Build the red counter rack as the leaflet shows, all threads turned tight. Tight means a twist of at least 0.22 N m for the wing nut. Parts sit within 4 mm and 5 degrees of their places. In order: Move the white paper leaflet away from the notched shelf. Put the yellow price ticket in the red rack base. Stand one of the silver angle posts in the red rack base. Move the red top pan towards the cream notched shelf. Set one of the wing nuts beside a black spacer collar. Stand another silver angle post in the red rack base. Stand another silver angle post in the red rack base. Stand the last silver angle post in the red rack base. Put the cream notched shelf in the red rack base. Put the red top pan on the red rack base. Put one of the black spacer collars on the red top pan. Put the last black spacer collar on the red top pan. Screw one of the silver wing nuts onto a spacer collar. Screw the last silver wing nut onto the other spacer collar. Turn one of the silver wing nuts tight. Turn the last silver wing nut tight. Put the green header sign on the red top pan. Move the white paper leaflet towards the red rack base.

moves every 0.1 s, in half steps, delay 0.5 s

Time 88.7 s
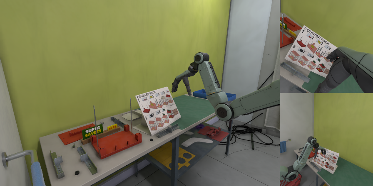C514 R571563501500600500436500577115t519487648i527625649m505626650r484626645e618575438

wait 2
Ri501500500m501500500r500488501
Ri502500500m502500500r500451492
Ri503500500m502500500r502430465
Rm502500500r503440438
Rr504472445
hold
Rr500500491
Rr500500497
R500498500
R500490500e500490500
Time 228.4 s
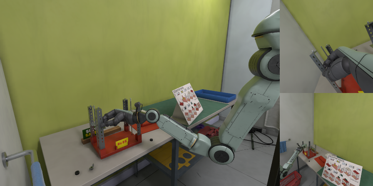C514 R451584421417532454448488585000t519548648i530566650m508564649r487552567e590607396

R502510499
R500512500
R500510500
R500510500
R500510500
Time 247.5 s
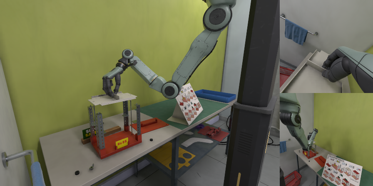C514 R459553454502598482419491442000t520546648i530564650m509564649r487552568e546548459

R501506497
R501506497
R500508500
R500508500
R503506501
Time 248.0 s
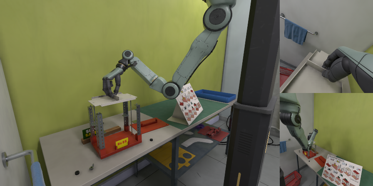C514 R459554454501598482418491443000t519546648i530564650m509564649r487552568e546549459

R502506499
R500506500497500497500
R499506503491500495500
R498506505490500493500
R497508503490500491500
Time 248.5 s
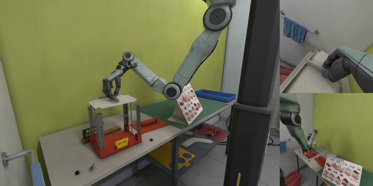C514 R459556453501599483418491443000t519546648i530564650m509564649r487552568e548550458

R499510503490500493500
R499508503491500495500
R499508503
R500508500
R501508502
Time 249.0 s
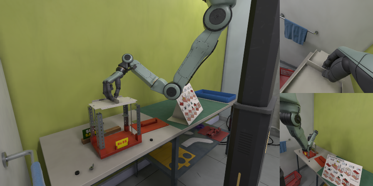C514 R459558454504598478418491443000t519546648i530564650m509564649r487552568e547549459

R499508503
R497508503
R497508503499500498500
R499508503
R501506502
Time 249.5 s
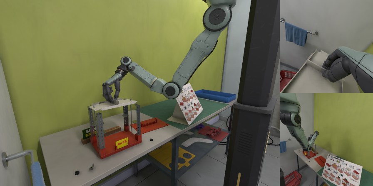C514 R459561454508596472418491444000t519546648i530564650m509564649r487552568e547549460

R501508502
R500508500
hold
hold
hold
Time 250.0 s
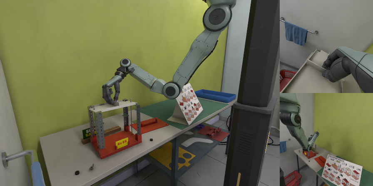C514 R458564455509596472418491444000t520546648i530564650m509564649r487552568e547549460

R504508498504502505500
R507520497510502509500
R506530495512500508500
R504536494512500508500
R502542495510500507500
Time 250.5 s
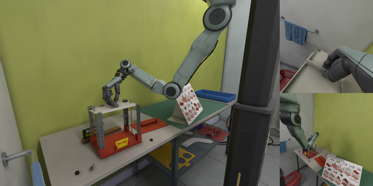C514 R458566455509596472418491444000t520546648i530564650m509564649r487552568e548549460

R503546497507500506500
R502544499
R502542499
R500536500
R500532500
